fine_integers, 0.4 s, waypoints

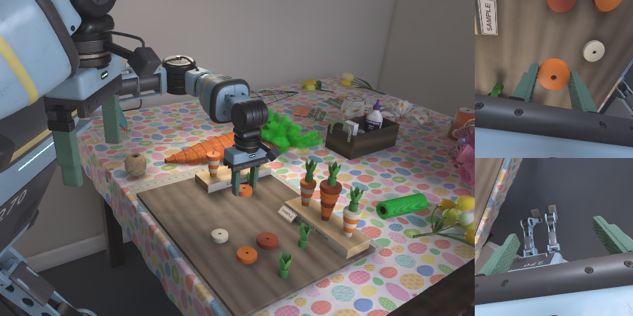R 378 -210 454, 0 0 -100, 0 -100 0, 110. L 540 270 132, -1 -1 -100, -75 -66 1, 44. Base. Camera 610 -663 704, -9 88 -46, 99 12 5
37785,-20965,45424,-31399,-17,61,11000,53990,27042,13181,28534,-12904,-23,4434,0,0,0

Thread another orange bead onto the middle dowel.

37777,-20957,45452,-31405,-21,58,11000,52873,36615,15893,28561,-12906,-91,3538,0,-5,0
